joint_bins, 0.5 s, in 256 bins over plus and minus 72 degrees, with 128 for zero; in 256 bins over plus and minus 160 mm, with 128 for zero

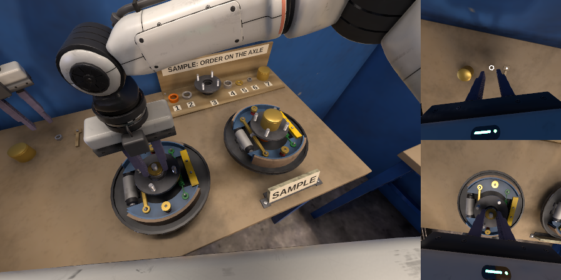R joints 108 -7 -103 91 108 -76 77, 344 108 133, 0 0 -100, 29 -96 0, 32. L joints 99 53 -113 57 103 -80 38, 549 486 88, 0 0 -100, 59 -81 0, 34. Torso joints 367. Base. Head -4 54. Camera 142 -5 506, 58 -4 -81, -7 -100 0

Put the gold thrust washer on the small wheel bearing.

128 128 128 128 128 128 128 94 128 128 128 128 128 128 128 67 128 128 128 128 128 128
